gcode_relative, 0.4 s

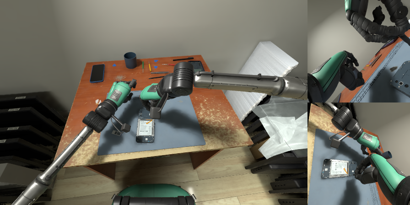R 426 6 845, 3 -10 -99, 53 84 -7, 0, tips 13 38 124, 21 48 122, 4 54 123, -9 33 67, -19 34 62. L 548 96 825, 73 -26 -63, -52 38 -76, 10, tips 17 -29 107, 18 -65 108, 6 -43 74, -10 -40 66, -21 -40 60. Base. Head 0 44. Camera 147 0 1259, 60 0 -80, 0 -100 0

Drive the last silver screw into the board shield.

T1 G91 G1 X1.2 Y1.4 Z0.0 A0.0 B0.3 C-13.3 S0.4
T2 G91 G1 X0.0 Y0.0 Z0.0 A0.0 B0.0 C0.0 S10.3
